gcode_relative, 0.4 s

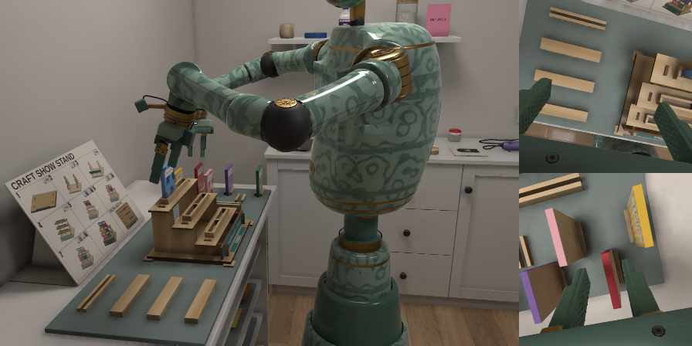R 478 -427 162, 8 30 -95, 96 -28 -1, 35. L 532 186 299, 32 -9 -94, -26 -97 0, 108. Base. Camera 418 1273 636, -9 -95 -31, -99 10 -2

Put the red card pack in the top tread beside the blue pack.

T1 G91 G1 X0.0 Y0.7 Z-20.6 A0.0 B0.0 C0.5 S34.8
